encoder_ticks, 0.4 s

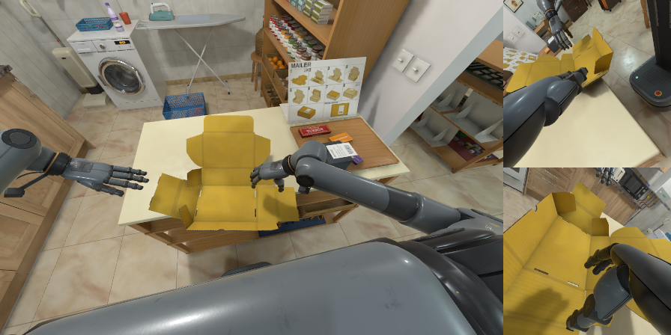R joints 3 61 -32 135 58 -55 -12, 407 -136 931, 1 2 -100, 44 90 2, 84, tips 17 -4 123, 28 97 125, 6 97 125, -17 98 121. L joints 11 73 -11 100 108 -85 -77, 468 379 990, 1 3 -100, 4 100 3, 29, tips 58 -103 74, 33 -143 96, 6 -153 101, -22 -144 97. Torso joints 745. Base. Head -12 55. Camera 121 -15 1489, 56 -12 -82, -21 -98 0
2079,2746,1683,3586,2704,1426,1909,84,17,-4,123,28,97,125,6,97,125,-17,98,121,2178,2882,1928,3189,3280,1085,1173,29,58,-103,74,33,-143,96,6,-153,101,-22,-144,97,745,0,0,2048,1912,2673

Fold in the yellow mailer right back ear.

1899,2897,1867,3571,2908,1542,1749,84,18,-4,123,28,96,124,6,98,125,-17,97,121,2178,2882,1928,3190,3280,1085,1173,29,59,-103,74,34,-142,96,6,-153,100,-21,-144,97,745,0,0,2048,1910,2672
